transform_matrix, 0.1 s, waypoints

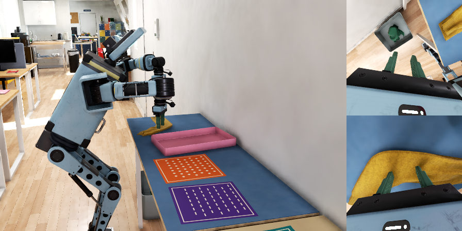R 409 -79 16, 0 0 -100, -49 -87 1, 60. L 465 299 137, 0 0 -100, -70 -71 0, 36. Base. Camera 104 -1976 589, 19 95 -26, 98 -20 -1
right matrix: 0.873 -0.489 -0.004 0.409 -0.489 -0.872 -0.005 -0.079 -0.001 0.006 -1.000 0.016; gripper: 0.060
left matrix: 0.711 -0.703 0.001 0.465 -0.703 -0.711 -0.003 0.299 0.002 0.001 -1.000 0.137; gripper: 0.036
base: 0.000 0.000 0.000

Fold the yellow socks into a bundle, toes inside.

right matrix: 0.873 -0.488 -0.008 0.407 -0.488 -0.873 -0.009 -0.079 -0.003 0.012 -1.000 0.014; gripper: 0.053
left matrix: 0.705 -0.709 0.001 0.466 -0.709 -0.705 -0.003 0.299 0.002 0.001 -1.000 0.137
